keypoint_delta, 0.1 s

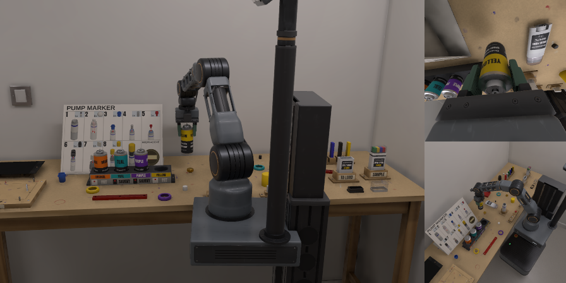R -102 483 1731, 0 100 1, 99 0 12, 51. Base. Camera 647, 0 29 96, 100 -1 0

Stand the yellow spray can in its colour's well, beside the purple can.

R481500450509500499490500497 B500500500
